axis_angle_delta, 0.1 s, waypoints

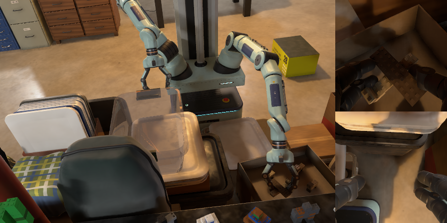R 420 -300 607, 38 0 -93, 0 -100 0, 85, tips 0 -55 177, 15 53 178, -15 53 178. L 955 208 351, 62 -7 -78, -22 -97 -8, 52, tips 0 40 176, 15 -35 178, -15 -33 178. Camera 1677 -220 1456, -77 -3 -63, 6 99 -11

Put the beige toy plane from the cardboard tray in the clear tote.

right position: 0.1 0.0 -0.1; rotation: 0.49 0.84 -0.23 0.4; gripper: 8.5; thumb: 0.0 0.0 0.0; index: 0.0 0.0 0.0; middle: 0.0 0.0 0.0
left position: -1.6 0.3 4.0; rotation: -0.26 0.87 0.41 1.2; gripper: 3.7; thumb: 0.0 -1.5 -0.4; index: 0.0 1.3 -0.3; middle: 0.0 1.2 -0.3
